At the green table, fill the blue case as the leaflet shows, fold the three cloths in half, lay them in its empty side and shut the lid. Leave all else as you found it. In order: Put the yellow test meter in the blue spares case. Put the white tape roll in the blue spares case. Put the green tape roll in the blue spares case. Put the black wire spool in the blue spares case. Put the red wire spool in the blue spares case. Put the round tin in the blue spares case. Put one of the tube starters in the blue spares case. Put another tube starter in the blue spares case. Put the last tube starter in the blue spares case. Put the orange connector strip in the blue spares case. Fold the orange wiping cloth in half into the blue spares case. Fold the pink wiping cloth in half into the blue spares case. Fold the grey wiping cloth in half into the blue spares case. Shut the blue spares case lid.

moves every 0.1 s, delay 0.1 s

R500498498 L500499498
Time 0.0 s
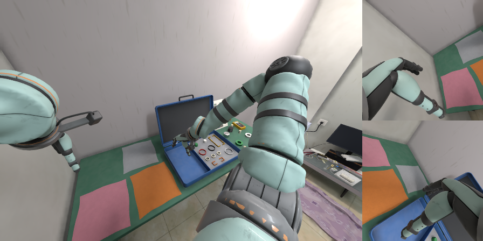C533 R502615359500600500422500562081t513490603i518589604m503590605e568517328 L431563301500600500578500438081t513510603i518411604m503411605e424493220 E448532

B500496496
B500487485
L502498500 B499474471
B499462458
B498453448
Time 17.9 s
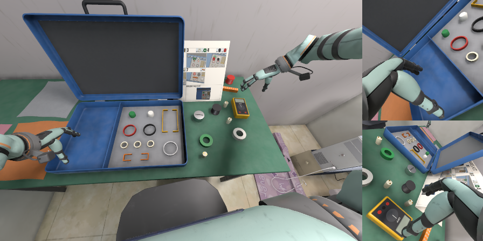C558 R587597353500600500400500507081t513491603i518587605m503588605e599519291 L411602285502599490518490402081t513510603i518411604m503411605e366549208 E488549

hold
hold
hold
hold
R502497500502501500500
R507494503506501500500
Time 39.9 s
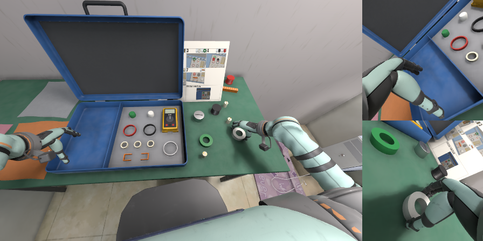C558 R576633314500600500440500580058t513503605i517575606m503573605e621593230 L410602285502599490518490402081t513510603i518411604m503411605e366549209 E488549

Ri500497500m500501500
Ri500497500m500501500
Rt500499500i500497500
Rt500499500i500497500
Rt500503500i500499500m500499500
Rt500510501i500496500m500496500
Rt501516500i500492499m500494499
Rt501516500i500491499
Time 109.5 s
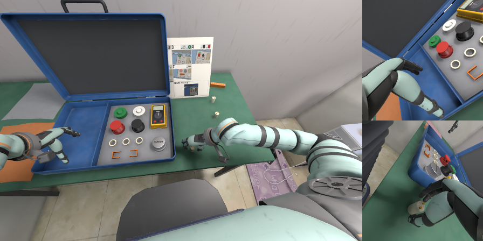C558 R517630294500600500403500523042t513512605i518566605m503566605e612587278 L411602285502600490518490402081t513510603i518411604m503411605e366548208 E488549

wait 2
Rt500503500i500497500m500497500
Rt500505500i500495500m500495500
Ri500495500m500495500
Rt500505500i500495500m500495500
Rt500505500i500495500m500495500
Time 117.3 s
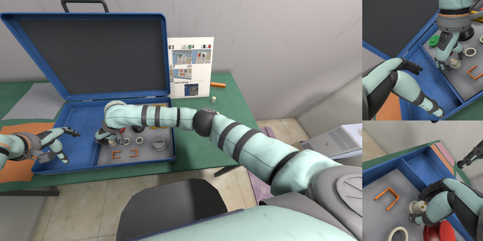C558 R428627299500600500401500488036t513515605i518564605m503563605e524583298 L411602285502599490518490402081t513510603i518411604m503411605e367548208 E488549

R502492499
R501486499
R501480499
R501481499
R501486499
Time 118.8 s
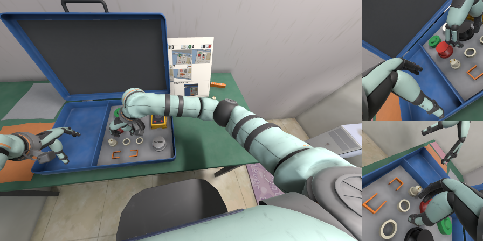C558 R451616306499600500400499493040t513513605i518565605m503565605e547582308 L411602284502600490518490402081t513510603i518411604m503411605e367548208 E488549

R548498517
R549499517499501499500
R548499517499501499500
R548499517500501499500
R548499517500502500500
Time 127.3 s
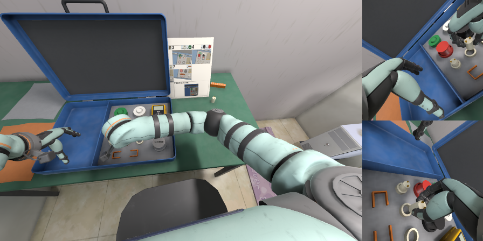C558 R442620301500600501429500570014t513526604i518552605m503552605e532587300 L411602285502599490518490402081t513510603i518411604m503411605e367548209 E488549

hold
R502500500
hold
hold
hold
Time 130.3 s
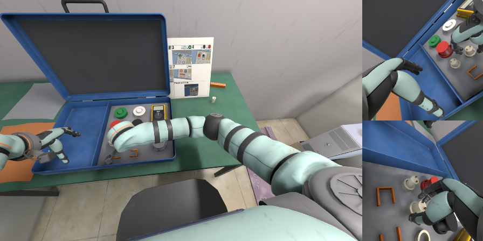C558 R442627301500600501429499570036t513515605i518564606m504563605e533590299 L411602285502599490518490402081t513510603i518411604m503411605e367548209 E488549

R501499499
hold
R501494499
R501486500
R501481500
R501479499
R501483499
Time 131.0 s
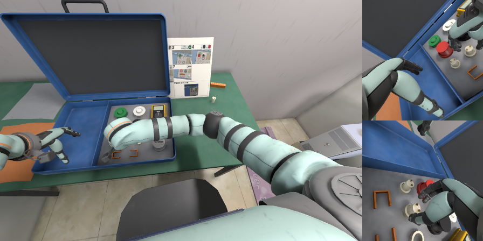C558 R442620301500600501429499570036t513515605i518564606m504563605e532588300 L411602285502599490518490402081t513510603i518411604m503411605e367548209 E488549

hold
hold
hold
R507497501i500501500m500501500
R515496504e512498507
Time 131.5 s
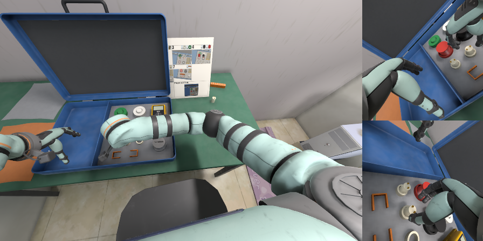C558 R443618301500600501429499570037t513515605i518564606m504564605e533587300 L411602285502599490518490402081t513510603i518411604m503411605e367548209 E488549

R526494509499500500500
R536493513
R541493516500502499500
R543494518500503499500
R543496519500505500500
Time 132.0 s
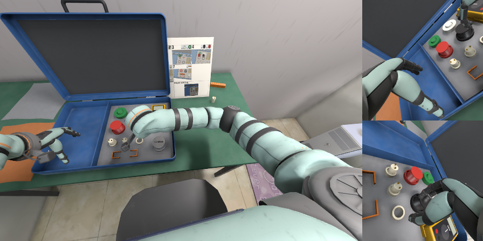C558 R462616309500600500431500572037t513514605i518564606m503564606e551587305 L411602285502600490518490402081t513510603i518411604m503411605e367548208 E488549

R543498520500507500500
R542499522500508499500
R542499523500508499500
R543499522500508499500
R542499522500508500500
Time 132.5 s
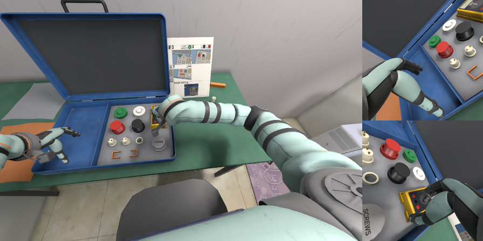C558 R486615321500600500442500581037t513514605i518564606m503564606e573586305 L411602285502600490518490402081t513510603i518411604m503411605e367548208 E488549

R542499522500508500500
R542499522500508499500
R542499522500509499500
R542499522500509500500
R542499522500508500500
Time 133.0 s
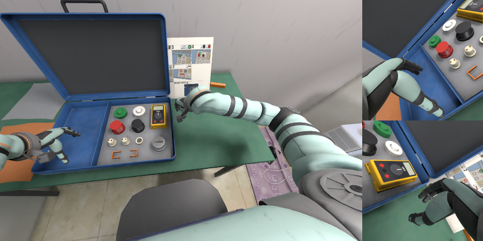C558 R509616334500600500456500590037t513514605i518564606m503564606e592582299 L411602285502599490518490402081t513510603i518411604m503411605e366548208 E488549

R542499522500508500500
R542499522500508500500
R541499522500508499500
R541499522501509499500
R541498522501509500500
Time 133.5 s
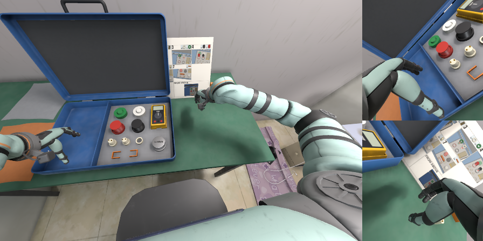C558 R532616347500600500470500595037t513514605i518564606m503564606e606575292 L411602285502599490518490402081t513510603i518411604m503411605e366548208 E488549

R539500524500508500500
R535502527500508500500
R528504529501509500500
R521507530501508499500
R513510526500507499500
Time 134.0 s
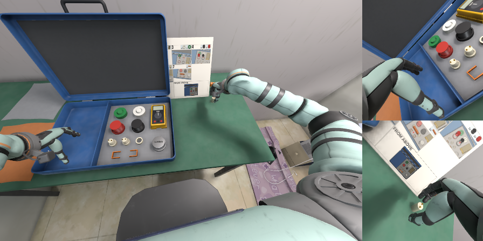C558 R549618362500600499486501599037t513514605i518564606m503564606e609573290 L411602285502600490518490402081t513510603i518411604m503411605e366548208 E488549

R507513520500505500500
R503511511501502500500
R501507502
R500503499
hold
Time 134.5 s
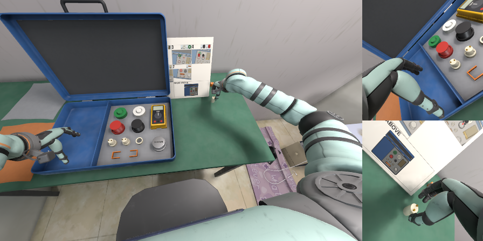C558 R551624368500600500490500600037t513514605i518564606m503564606e606576292 L411602284502600490518490402081t513510603i518411604m503411605e366548208 E488549

hold
hold
R500501499
R500504499
R500508499500501500500
R500511499
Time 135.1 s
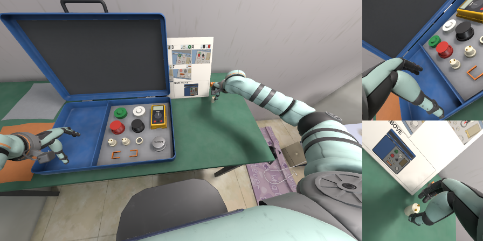C558 R551626368500600500490500600037t513514605i518564606m503564606e606578292 L411602285502599490518490402081t513510603i518411604m503411605e366548208 E488549

R499510499
R499506499501500500500e498501501
hold
hold
hold
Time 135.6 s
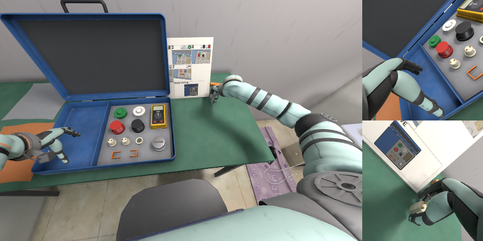C558 R551630368500600500491500600037t513514605i518564606m503564606e605579291 L411602285502599490518490402081t513510603i518411604m503411605e366548208 E488549

Rt500507500i500493500m500494500
hold
Rt500507500i500493500m500494500
Rt500506500i500493500m500494500
Rt500506500i500493500m500494500
Rt500505499i500493499m500494499
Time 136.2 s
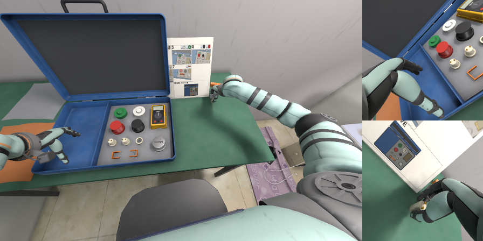C558 R551630368500600500491500600020t513523605i518555606m504556606e605579291 L411602285502599490518490402081t513510603i518411604m503411605e366548208 E488549

Rt500507499i500493499m500494499
Rt500502499i500496499m500499499
Rt500506498i499497499m500499499
Rt501511497i499495498m500497499
Rt501514496i499494498m500496499
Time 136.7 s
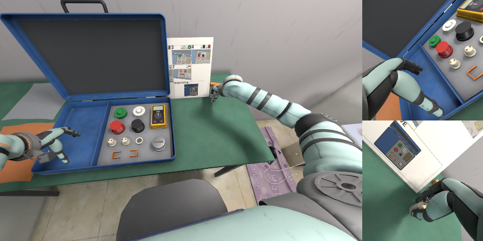C558 R551630368500600500491500600015t513525605i518550605m503554605e605579291 L411602285502599490518490402081t513510603i518411604m503411605e366548208 E488549

Rt501512497
Rt501510497
hold
Rt500509497
hold
hold
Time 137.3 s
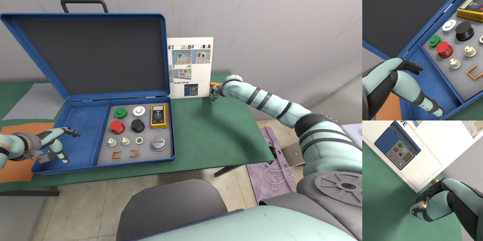C558 R551630368500600500491500600013t513526604i518550605m503554606e605579291 L411602285502599490518490402081t513510603i518411604m503411605e366548208 E488549

R501494498
R500489497
R498482495500498500500
R495477491500496500500
R489479486500493500500
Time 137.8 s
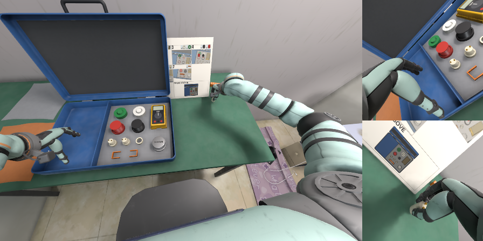C558 R550624367500600500489500599013t513526604i518550605m503554606e607575291 L411602285502599490518490402081t513510603i518411604m503411605e366548208 E488549

R483483481499490500500
R477487477499487500500
R474490474500485500500t501511497
R473491473500484501500i500493498m501495498
R473492472499484501500
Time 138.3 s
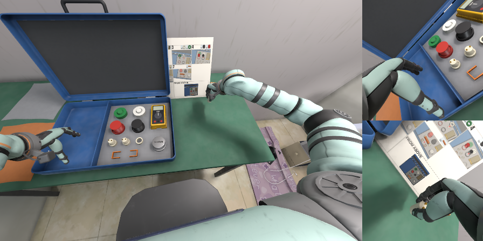C558 R539617355500600500466500594013t513526604i518550605m503554606e609573291 L411602285502599490518490402081t513510603i518411604m503411605e366548208 E488549

R473493473500484500500
R472493474500484500500
R471494474499484500500
R471496476499484500500
R470498477500484501500
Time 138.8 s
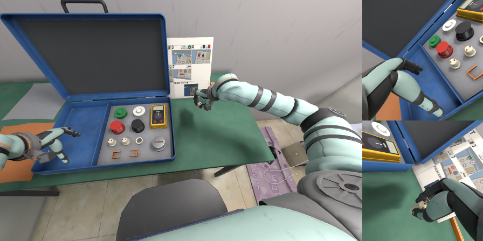C558 R522614341501600500439500579013t513526604i518550605m504554605e605574295 L411602285502599490518490402081t513510603i518411604m503411605e366548208 E488549

R470499477500484501500
R470499477500484500500
R470499477499484500500
R470498478499484501500
R470498478500484501500
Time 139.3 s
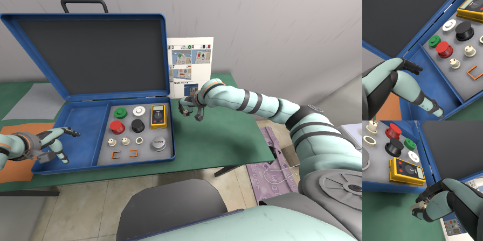C558 R505614328501600500418501557013t513526604i518550605m504554605e595578300 L411602285502599490518490402081t513510603i518411604m503411605e366548208 E488549

R470499477500484500500
R470499477500485500500
R470499477500485501500
R470498478500484501500
R470498478500484500500
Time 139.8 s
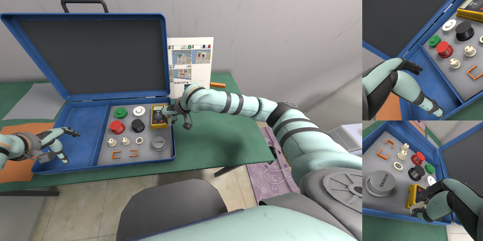C558 R488614316500600500404500530013t513526604i518550605m504554605e581581305 L411602285502599490518490402081t513510603i518411604m503411605e366548208 E488549

R470499478500484500500
R469500478499485501500
R468500480499486501500
R467502484500488500500e464506501
R466505488501491500500
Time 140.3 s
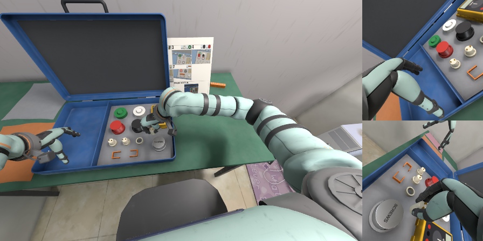C558 R470615305500600500400500501013t513526604i518550605m504554605e563582308 L411602285502599490518490402081t513510603i518411604m503411605e366548208 E488549

R471509492500494501500
R478511495500497501500
R489511498
R498508499
R501503499
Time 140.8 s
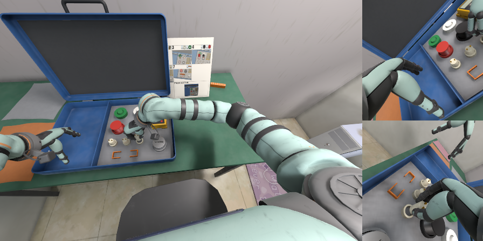C558 R457621302501600500400501493013t513526604i518550605m504554605e553586306 L411602285502599490518490402081t513510603i518411604m503411605e367548208 E488549

hold
hold
R501499499t502511497
R501500499
R502502499
R502503499
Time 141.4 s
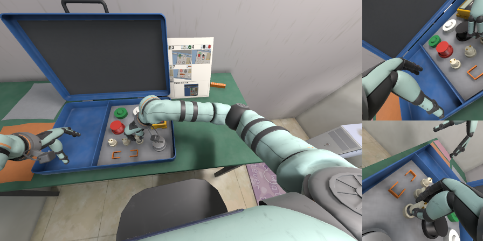C558 R457622302500600500400500493013t513526604i518550605m504553605e553587306 L411602285502599490518490402081t513510603i518411604m503411605e367548208 E488549

R501504499
R501504499
R501504499
R501504499
R501504499
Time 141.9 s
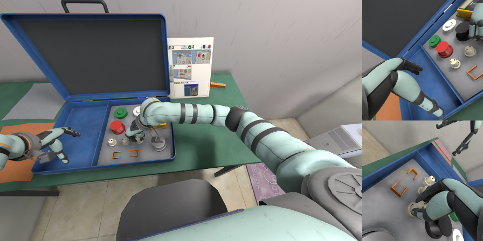C558 R457625302500600500400500493013t514526604i518550605m504553605e553588305 L411602285502599490518490402081t513510603i518411604m503411605e367548208 E488549

R501503499
R501502499
hold
hold
Rt501508498i499495498m500496498
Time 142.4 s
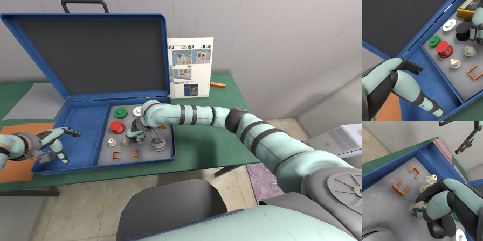C558 R457627302500600500400500493013t514526604i518550605m504553605e553589305 L411602285502599490518490402081t513510603i518411604m503411605e367548208 E488549

Rt500503499i500498499m500499499
Rt500499500i500501500m500501500
Rt500499500i500502500m500502500
Rt500498500i500502500m500502500
Rt500498500i500503500m500503500
Rt500495500i500507500m500505500
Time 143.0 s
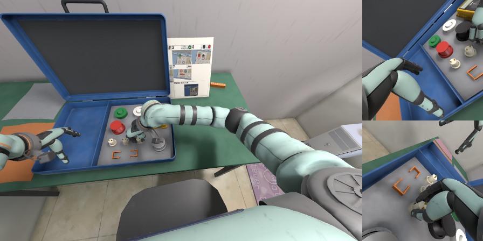C558 R457627302500600500400500493018t513523605i518552605m504556605e553589304 L411602285502599490518490402081t513510603i518411604m503411605e367548208 E488549

Rt500491500i500511500m500509500
Rt500493500m500506500
Ri499506500
hold
hold
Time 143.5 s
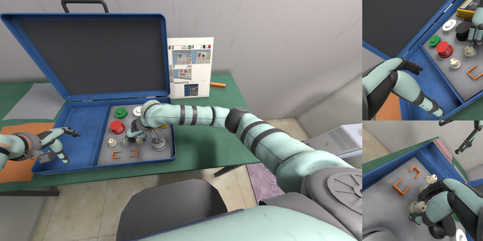C558 R457627302500600500400500493035t513515605i518564605m504563605e553589304 L411602285502599490518490402081t513510603i518411604m503411605e367548208 E488549

R501498500
R501491500
R501482499t499500500
R501479499
R501481499
R501488499
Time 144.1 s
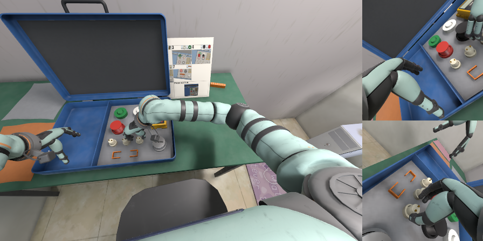C558 R457620302500600500400500493036t512515605i518564605m504563605e553585307 L411602285502599490518490402081t513510603i518411604m503411605e367548208 E488549

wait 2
R501498499
R502498500t500497500i500502500m500503500
R508497502i500503500
R515496505m500503500
R527494510500502500500
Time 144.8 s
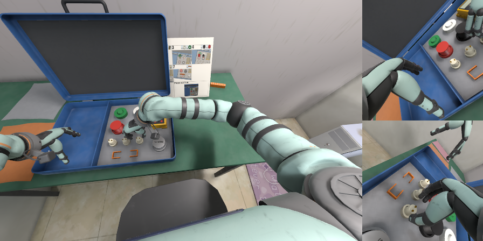C558 R460618303500600500400500493040t512513605i518566605m504566605e556584308 L411602285502599490518490402081t513510603i518411604m503411605e367548208 E488549

R537491514500504500500
R541491517500506500500e539497498
R542494519500509500500
R540496519500512500500
R538497520500514500500
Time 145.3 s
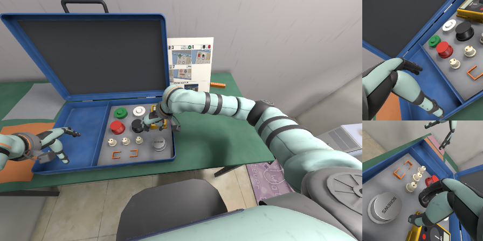C558 R480615312499600500400499505042t512512605i518566605m504567605e577581306 L411602285502600490518490402081t513510603i518411604m503411605e366548208 E488549

R537499521500515500500
R537499521500515500500
R537499521500516499500
R537499521500516499500
R537499521500516500500
